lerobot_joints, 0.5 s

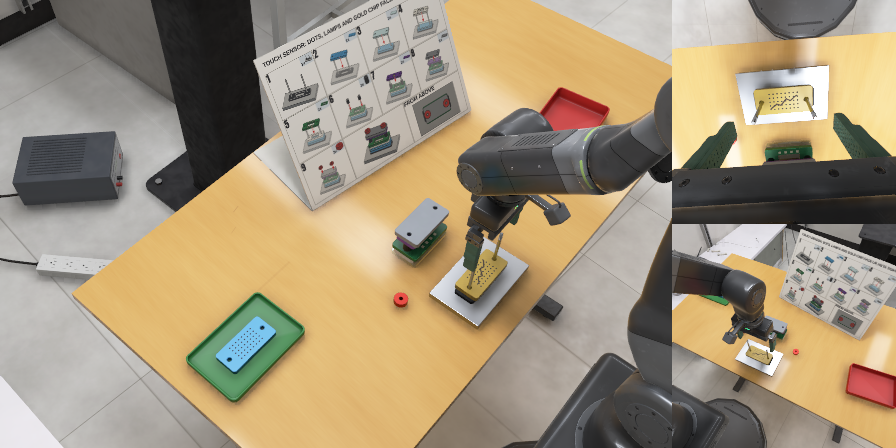R joints 8 23 110 0 47 -9, 400 -115 911, 0 0 -100, -1 100 0, 110. Torso joints 421. Base. Camera 133 565 1863, 40 -45 -80, -75 -66 0
{"j1.pos": 8.1, "j2.pos": 23.2, "j3.pos": 109.7, "j4.pos": -0.1, "j5.pos": 47.3, "j6.pos": -8.9, "grip.pos": 100, "t1.pos": 421.5, "forward.pos": 0.0, "left.pos": 0.0, "turn_left.pos": 0.0}

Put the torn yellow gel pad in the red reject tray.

{"j1.pos": 8.0, "j2.pos": 30.8, "j3.pos": 112.3, "j4.pos": -0.2, "j5.pos": 37.0, "j6.pos": -8.7, "grip.pos": 100, "t1.pos": 421.5, "forward.pos": -0.1, "left.pos": 0.1, "turn_left.pos": 0.0}
